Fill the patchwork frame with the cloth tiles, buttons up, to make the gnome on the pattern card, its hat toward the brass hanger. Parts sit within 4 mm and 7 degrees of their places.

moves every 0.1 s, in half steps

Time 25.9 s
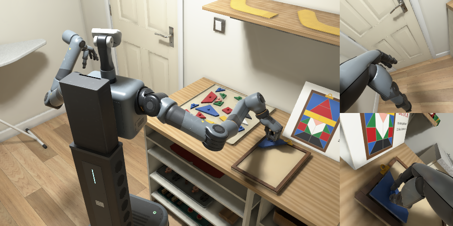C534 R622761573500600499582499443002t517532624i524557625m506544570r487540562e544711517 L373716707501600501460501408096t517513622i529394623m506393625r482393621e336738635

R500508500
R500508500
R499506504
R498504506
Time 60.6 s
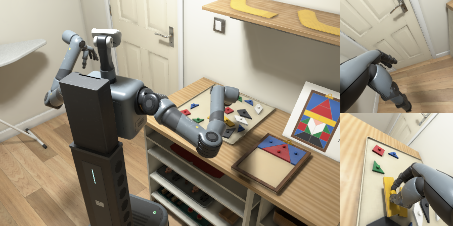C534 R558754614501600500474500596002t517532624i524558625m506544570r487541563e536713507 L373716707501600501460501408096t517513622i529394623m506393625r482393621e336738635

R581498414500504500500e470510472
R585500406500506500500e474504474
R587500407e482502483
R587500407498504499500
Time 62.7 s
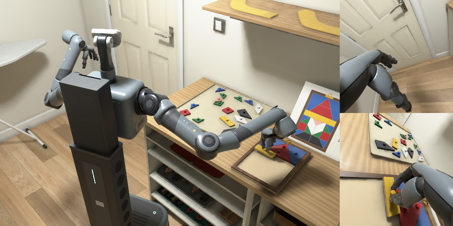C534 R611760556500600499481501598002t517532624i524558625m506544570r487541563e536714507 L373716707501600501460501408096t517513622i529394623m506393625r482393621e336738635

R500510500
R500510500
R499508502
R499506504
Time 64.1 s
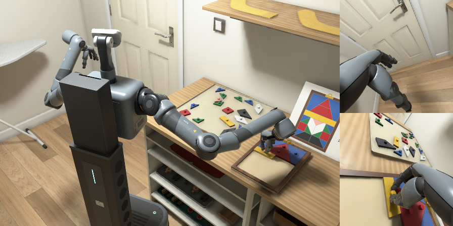C534 R611763557500600498481501598002t516532624i524557625m506544570r487541563e536715508 L373716707501600501460501408096t517513622i529394623m506393625r482393621e336738635

R500498500t500499500i500501500
Rt500498500i500502500
R500498500t500498500i500503499
R500496500t500497500i500503500
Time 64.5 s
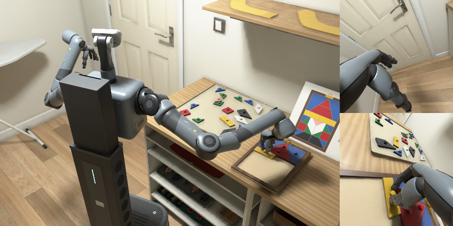C534 R611763557500600498481501598005t516530624i525559625m506544570r487541563e536715508 L373716707501600501460501408096t517513622i529394623m506393625r482393621e336738635

R500488500t501494500i501508500m500500502r500500502
R500482500t501496500m500500503r500499503
R497472505500502500500m500500504
R492466516500508500500i500502500e495486488
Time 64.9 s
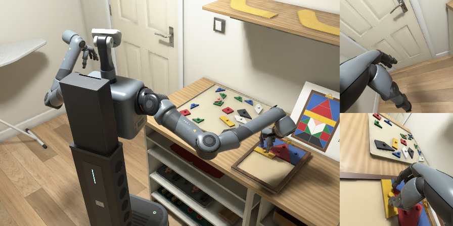C534 R611759558500600498481501598014t517525624i525567625m506544573r487540565e536714507 L373716707501600501460501408096t517513622i529394623m506393625r482393621e336738635

R479476540500518500500i500501500m500500502r500500501
R464490565500528500500
R450496586501538498500r500500501
R444498603501546498500
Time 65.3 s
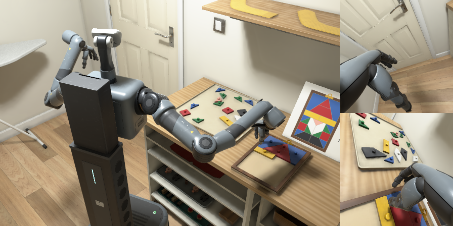C534 R604756571500600498502502600014t517525624i525567625m506544575r487540566e531715502 L373716707500600501460501408096t517513622i529394623m506393625r482393621e336738635

R440500610502550499500
R439500612502550499500
R440500610502550499500
R440500610502550499500
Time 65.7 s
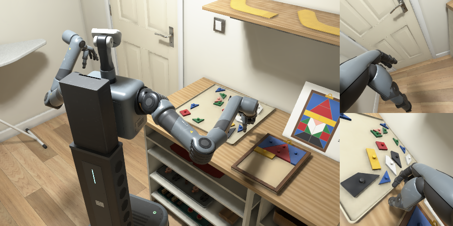C534 R591756595500600498538502592014t517525624i525567625m506544575r487540567e531714501 L373716707500600501460501408096t517513622i529394623m506393625r482393621e336738635

R439502612502548499500
R442506609502548499500
R450514594502544499500
R461520577502536499500e543498557
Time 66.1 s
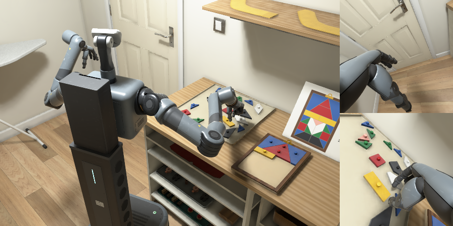C534 R579757616500600499565501576014t517525624i525567625m506544575r487540567e540714512 L373716707500600501460501408096t517513622i529394623m506393625r482393621e336738635

R475518549502522499500
R488514524500510500500
R494510509500504500500
hold
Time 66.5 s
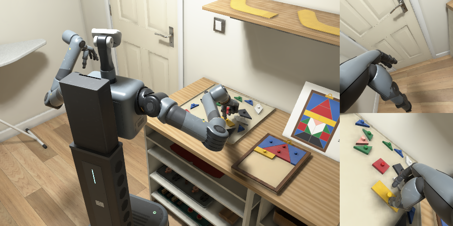C534 R574761625501600499575500566014t517525624i525567625m506544575r487540567e544713519 L373716707501600501460501408096t517513622i529394623m506393625r482393621e336738635

hold
hold
R501512498t500506500i499495500
R502524499
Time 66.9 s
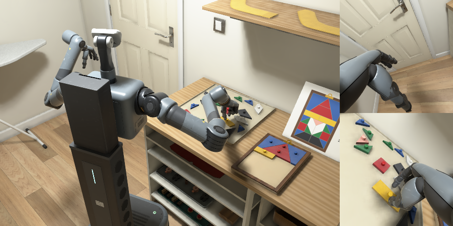C534 R574762625500600500575500566013t517526624i525567625m506544575r487540567e544714518 L373716707501600501460501408096t517513622i529394623m506393625r482393621e336738635

R502524501t500506500i500495500
R502516501t500505500i499495500
R500508500t500505500i500495500
Rt500505500i499494500
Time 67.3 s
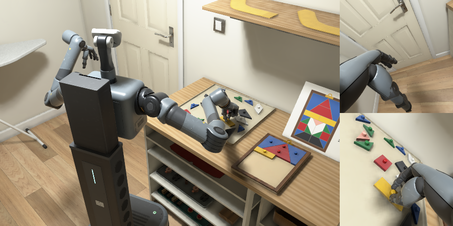C534 R575766625500600500575500566002t517533624i525560625m506544575r487540567e544715519 L373716707501600501460501408096t517513622i529394623m506393625r482393621e336738635

Rt500501500
Rt501504498i500496498m500500499r500500499
R500502500m500500497r500500497
R500498500t501505498
